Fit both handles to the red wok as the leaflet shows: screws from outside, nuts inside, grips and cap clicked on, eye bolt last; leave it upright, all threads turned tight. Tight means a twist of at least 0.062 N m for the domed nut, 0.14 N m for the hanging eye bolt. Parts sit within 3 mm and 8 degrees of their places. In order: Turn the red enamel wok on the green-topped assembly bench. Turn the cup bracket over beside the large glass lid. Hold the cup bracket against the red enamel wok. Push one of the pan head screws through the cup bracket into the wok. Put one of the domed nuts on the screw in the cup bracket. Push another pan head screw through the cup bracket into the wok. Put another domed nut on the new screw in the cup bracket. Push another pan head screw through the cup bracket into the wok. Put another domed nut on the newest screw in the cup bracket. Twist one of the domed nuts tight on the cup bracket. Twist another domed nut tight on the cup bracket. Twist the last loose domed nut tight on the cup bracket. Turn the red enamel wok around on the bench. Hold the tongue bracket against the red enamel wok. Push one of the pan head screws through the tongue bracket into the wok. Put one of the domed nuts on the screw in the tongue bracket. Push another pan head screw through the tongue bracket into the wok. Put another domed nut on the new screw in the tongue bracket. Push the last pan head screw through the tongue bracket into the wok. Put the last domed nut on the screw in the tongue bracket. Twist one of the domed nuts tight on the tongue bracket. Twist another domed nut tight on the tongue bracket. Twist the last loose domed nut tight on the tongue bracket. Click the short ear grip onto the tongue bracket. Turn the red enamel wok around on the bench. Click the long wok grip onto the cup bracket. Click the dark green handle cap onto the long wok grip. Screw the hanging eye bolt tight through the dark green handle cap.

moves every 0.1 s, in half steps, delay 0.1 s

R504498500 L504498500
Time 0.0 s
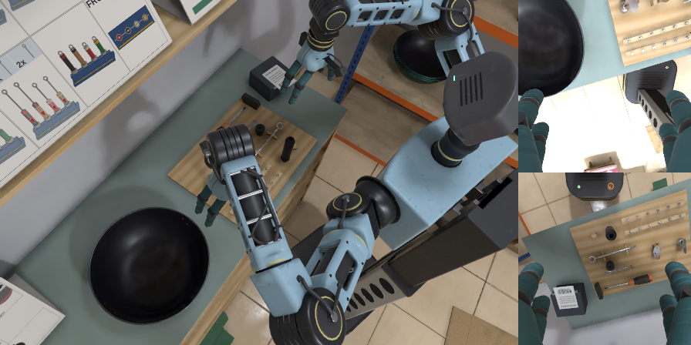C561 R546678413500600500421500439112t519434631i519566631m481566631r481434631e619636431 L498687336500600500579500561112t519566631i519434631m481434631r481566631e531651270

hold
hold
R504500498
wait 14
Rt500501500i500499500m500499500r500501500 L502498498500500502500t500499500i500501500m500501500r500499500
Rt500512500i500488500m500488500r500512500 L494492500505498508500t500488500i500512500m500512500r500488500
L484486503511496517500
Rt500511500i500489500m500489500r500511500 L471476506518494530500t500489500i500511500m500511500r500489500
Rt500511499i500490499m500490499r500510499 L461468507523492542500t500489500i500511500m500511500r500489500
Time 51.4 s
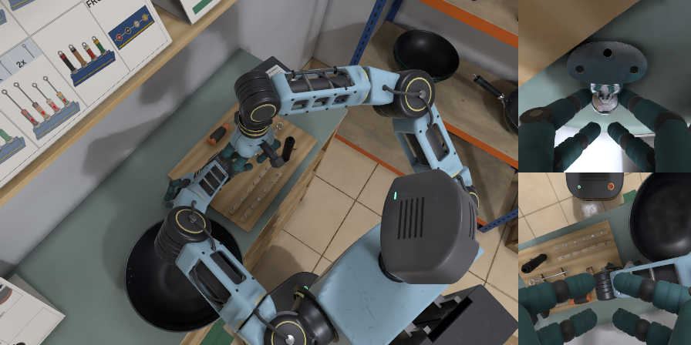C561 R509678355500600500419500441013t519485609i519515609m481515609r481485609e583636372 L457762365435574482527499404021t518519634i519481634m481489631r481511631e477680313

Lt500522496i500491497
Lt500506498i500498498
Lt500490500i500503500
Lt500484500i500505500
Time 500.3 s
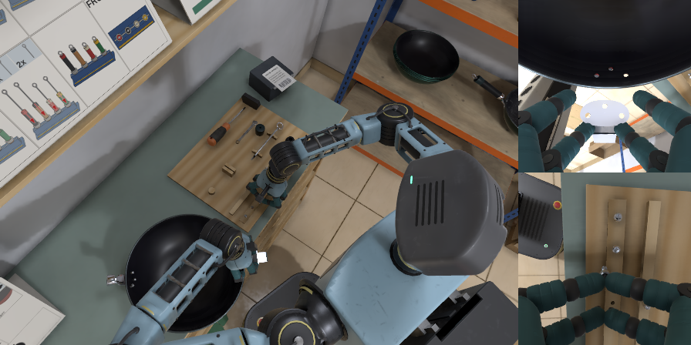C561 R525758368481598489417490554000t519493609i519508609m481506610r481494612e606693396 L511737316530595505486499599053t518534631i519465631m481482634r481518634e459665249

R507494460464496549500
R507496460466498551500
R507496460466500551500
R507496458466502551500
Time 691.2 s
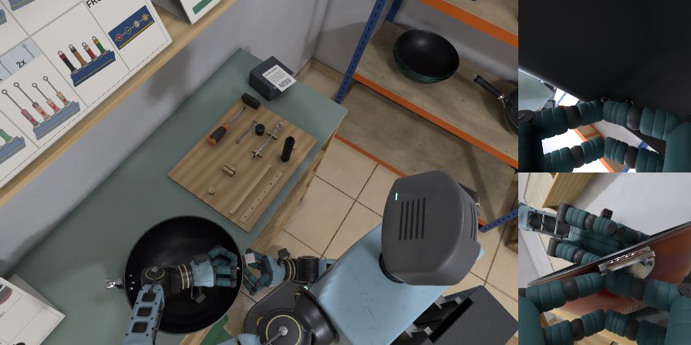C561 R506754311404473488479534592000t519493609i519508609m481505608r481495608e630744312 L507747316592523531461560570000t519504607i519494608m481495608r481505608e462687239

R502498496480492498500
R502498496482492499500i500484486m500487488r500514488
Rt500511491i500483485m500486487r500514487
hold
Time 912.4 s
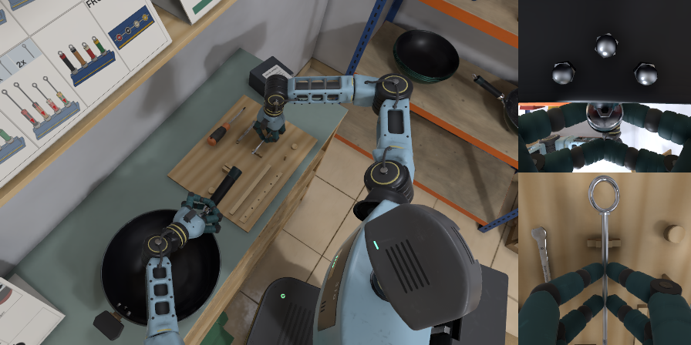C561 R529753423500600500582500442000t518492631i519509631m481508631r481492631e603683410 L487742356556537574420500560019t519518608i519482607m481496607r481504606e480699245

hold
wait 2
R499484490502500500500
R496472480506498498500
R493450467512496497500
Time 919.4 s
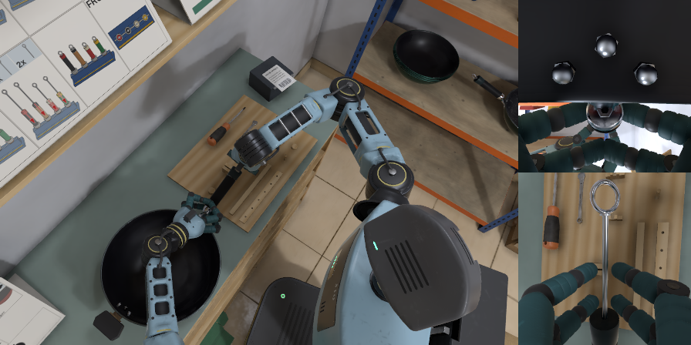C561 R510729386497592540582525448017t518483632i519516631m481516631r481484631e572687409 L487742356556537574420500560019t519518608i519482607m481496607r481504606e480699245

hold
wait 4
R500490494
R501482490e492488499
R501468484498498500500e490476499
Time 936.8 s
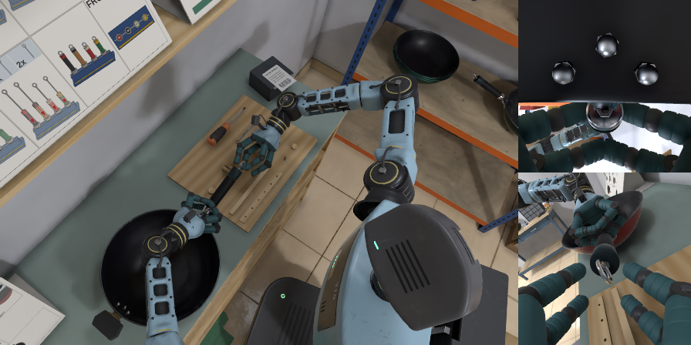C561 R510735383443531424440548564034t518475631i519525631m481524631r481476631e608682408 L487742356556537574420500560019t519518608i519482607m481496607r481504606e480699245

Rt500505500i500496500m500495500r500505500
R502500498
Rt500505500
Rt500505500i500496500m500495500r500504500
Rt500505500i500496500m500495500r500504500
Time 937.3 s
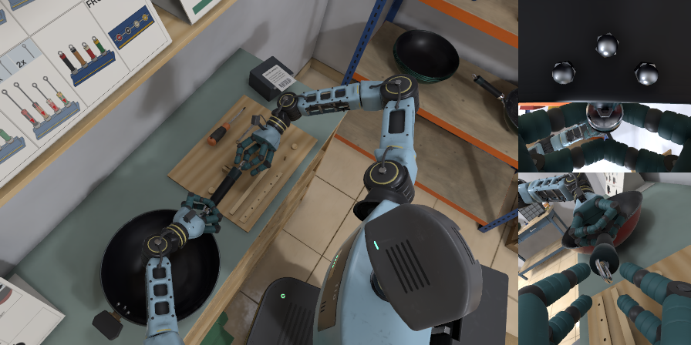C561 R510735383443531424440547565027t518479631i519522631m481521631r481479631e608682408 L487742356556537574420500560019t519518608i519482607m481496607r481504606e480699245

Rt500505500r500504500
Rt500505500i500496500m500495500r500504500
Rt500505500i500496500m500495500r500504500
Rt500505500r500504500
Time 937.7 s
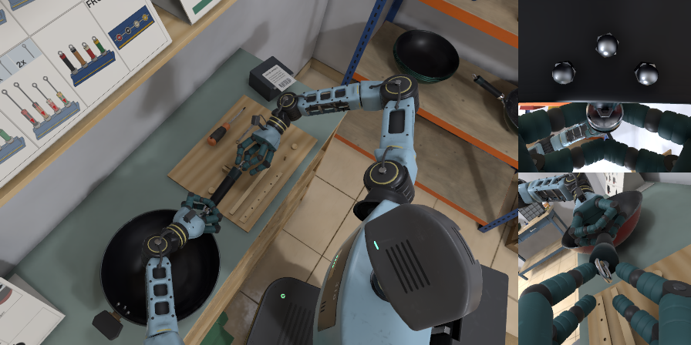C561 R510735383443531424440547565017t518485631i519518631m481516631r481483631e608682408 L487742356556537574420500560019t519518608i519482607m481496607r481504606e480699245

Rt500505500i500496500m500495500r500504500
Rt500505500i500496500m500495500r500504500
Rt500505500m500495500r500504500
Rt501504500i500496501m500495500r500504500
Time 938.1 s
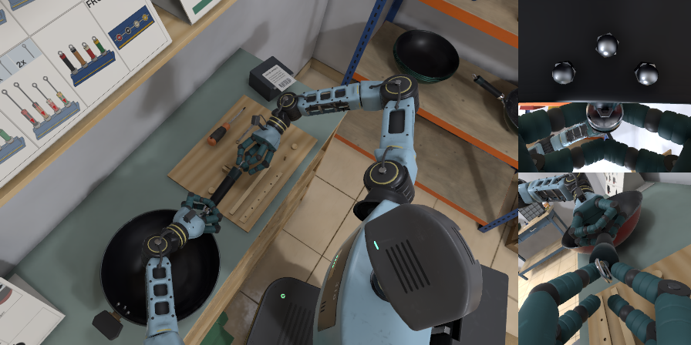C561 R510735383443531424440547565005t518492631i519513631m481510631r481488631e608682408 L487742356556537574420500560019t519518608i519482607m481496607r481504606e480699245

Ri500496501m500496500r500499500
Ri500496500
Ri500494500
Rt500504498i500495498m500496498r500504499
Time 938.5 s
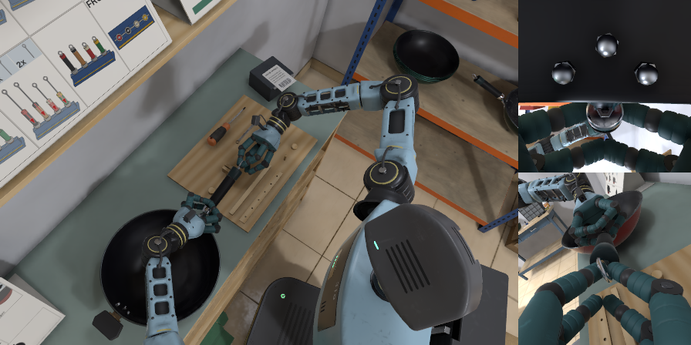C561 R510735383443531424440547565000t519495632i519510632m481505631r481490631e608682408 L487742356556537574420500560019t519518608i519482607m481496607r481504606e480699245

Rt500509496i500488494m500489494r500513495
Rt500511494i500485492m500486492r500516493
Rt500510495m500487493
hold
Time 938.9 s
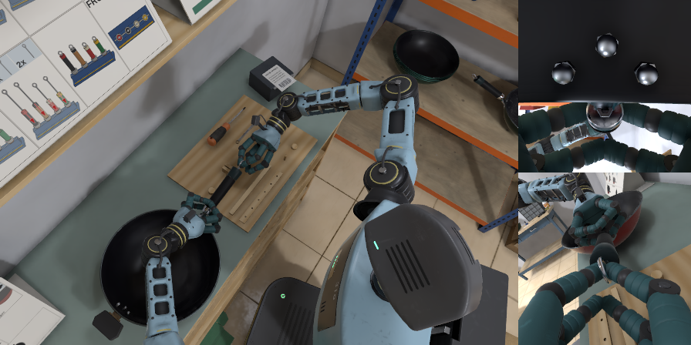C561 R510735383443531424440547565000t519496631i519507631m481503630r481492630e608682408 L487742356556537574420500560019t519518608i519482607m481496607r481504606e480699245

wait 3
R502498498496502496500
R505494492473514466500
R507488489447528434500
R509484487427538406500
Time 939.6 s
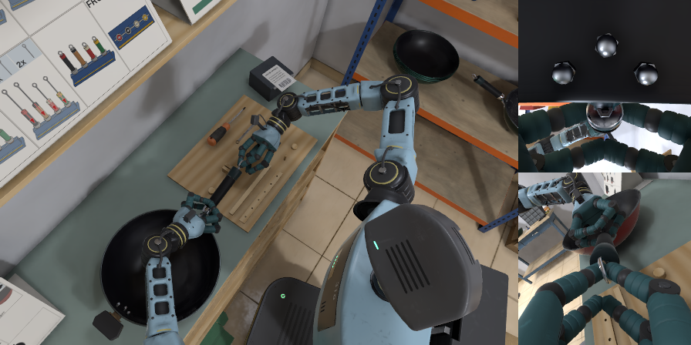C561 R511735383443531424447557563000t519496631i519507631m481503630r481492630e608682408 L487742356556537574420500560019t519518608i519482607m481496607r481504606e480699245

R507480487420544395500t500511494i500483491m500484492r500516492
R505478486417544391500t500514493i500481489m500482489r500519490
R501476490415546389500t500513493i500483490m500479487r500522488
R496476494415546389500t500515492i500480488m500477485r500524486
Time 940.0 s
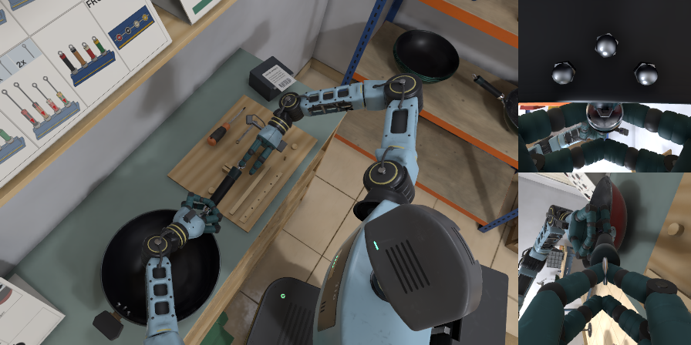C561 R511732381443531424496592540000t519499629i519503629m481503630r481492630e610680408 L487742356556537574420500560019t519518608i519482607m481496607r481504606e480699245

R492476495415546387500t500516490i500477485m500474482r500527483
R490478499415546389500t500517489i500476483m500473481r500528482
R488482501415546389500
R486484505415546389500
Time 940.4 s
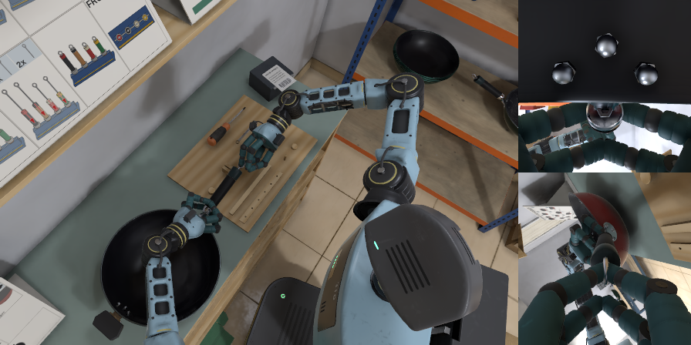C561 R510729381443531424557582490000t519499630i519503629m481503630r481493630e610679408 L487742356556537574420500560019t519518608i519482607m481496607r481504606e480699245

R483488507415546389500
R483492511415544389500
R483496511415544389500
R485500513415544389500
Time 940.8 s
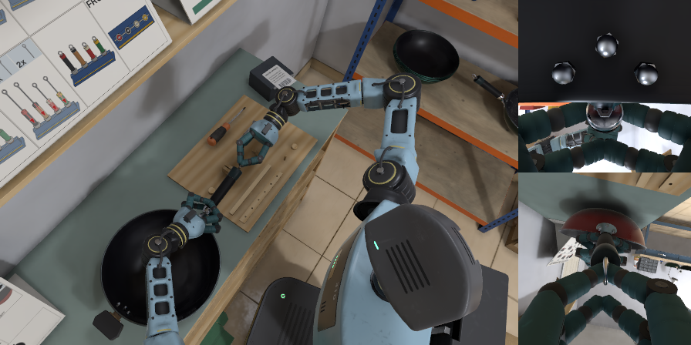C561 R507727382442531424581511443000t519499630i519503629m481502630r481493630e609680408 L487742356556537574420500560019t519518608i519482607m481496607r481504606e480699245

R485504513415546387500
R487508513415546387500
R491512511415546387500
R495516510415546389500
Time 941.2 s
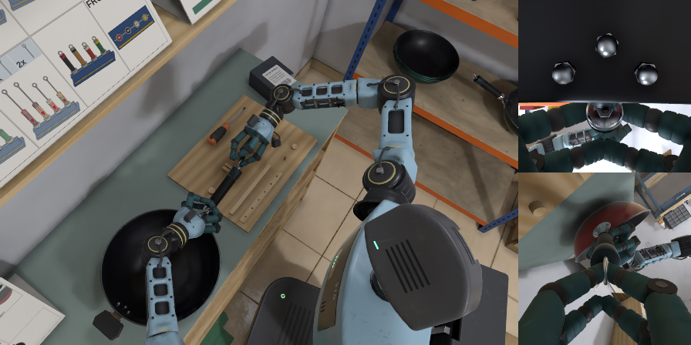C561 R504728385443531424548438438000t519499630i519503629m481502630r481493630e606683409 L487742356556537574420500560019t519518608i519482607m481496607r481504606e480699245

R499518508415546389500
R502518506415546389500
R506520502415546389500
R508518501415546389500
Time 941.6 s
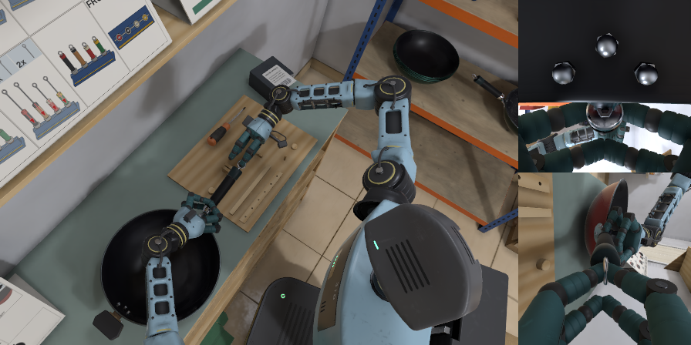C561 R504731386443531424493406467000t519499630i519503629m481502630r481493630e604684409 L487742356556537574420500560019t519518608i519482607m481496607r481504606e480699245

R512518497415546389500
R514516495415546389500
R517514491415546389500
R519510489415546389500
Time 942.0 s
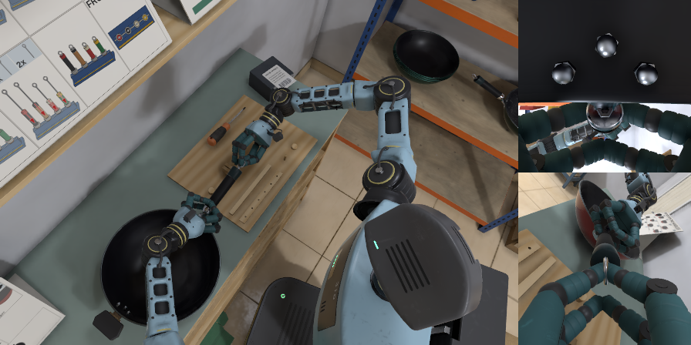C561 R505734386443531424436426518000t519499630i519503629m481502630r481493630e604685409 L487742356556537574420500560019t519518608i519482607m481496607r481504606e480699245

R519506488418542395500
R515502489440532423500
hold
hold
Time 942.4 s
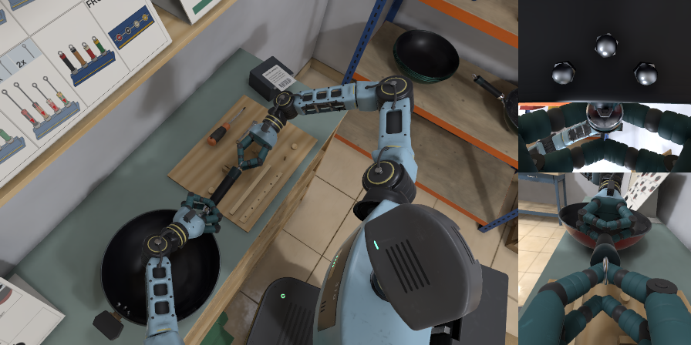C561 R508735385443531424419492558000t519499629i519503629m481502630r481493630e606684409 L487742356556537574420500560019t519518608i519482607m481496607r481504606e480699245

hold
Rt500515491i500479486m500476484r500525485
Rt500513492i500481488m500478486r500522487
Rt500510494i500484490m500482489r500519489
R502498498t500497499i500498497m500497496r500506496
Rt500482501i500515501m500515500r500489500
Rt500477502i500522502m500521501r500483501
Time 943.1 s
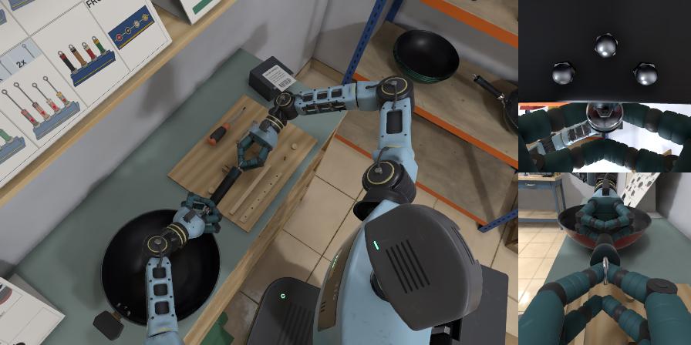C561 R508736385443531424419497559000t519498629i519503629m481503630r481492630e606683409 L487742356556537574420500560019t519518608i519482607m481496607r481504606e480699245

Rt500480502i500522503
Rt500490500i500513501
Rt500497500i500505501
hold
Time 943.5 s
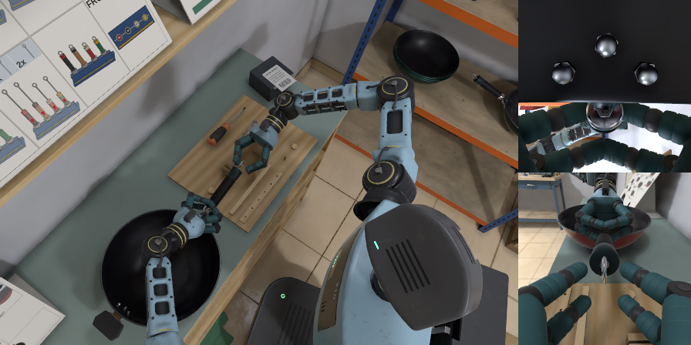C561 R508735385443531424420497559029t519477631i519522631m481521631r481478631e606683409 L487742356556537574420500560019t519518608i519482607m481496607r481504606e480699245

hold
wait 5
R498498500515492517500
R494496504540478551500
R487492507563466583500
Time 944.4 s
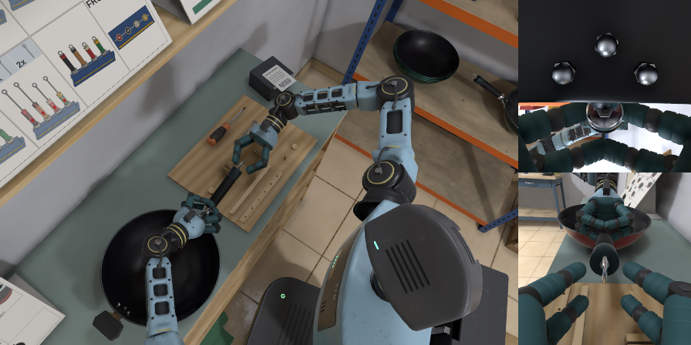C561 R508735385443531424419491558034t519475631i519525631m481524631r481476631e606683409 L487742356556537574420500560019t519518608i519482607m481496607r481504606e480699245

R485488507578458603500
R484486505583456609500
R486482503585456611500
R488480499585456611500
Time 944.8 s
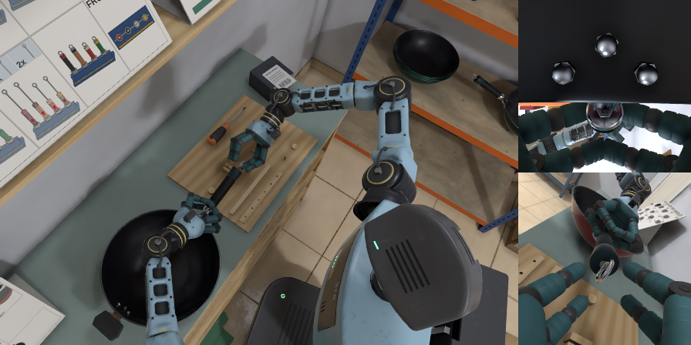C561 R506734386443531424427438529034t519475631i519525631m481524631r481476631e605685409 L487742356556537574420500560019t519518608i519482607m481496607r481504606e480699245

R490478497585454611500
R495476494585454611500
R499476492585454611500
R503476488585456611500
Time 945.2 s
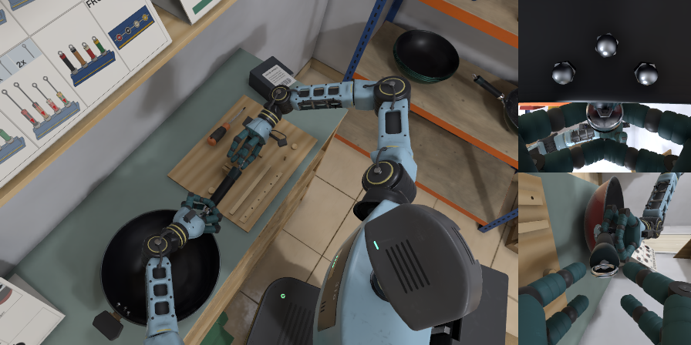C561 R504731386443531424478405478034t519475631i519525631m481524631r481476631e604685409 L487742356556537574420500560019t519518608i519482607m481496607r481504606e480699245

R505478484585456611500
R509482483585454611500
R513484483585454611500
R516488481585454611500
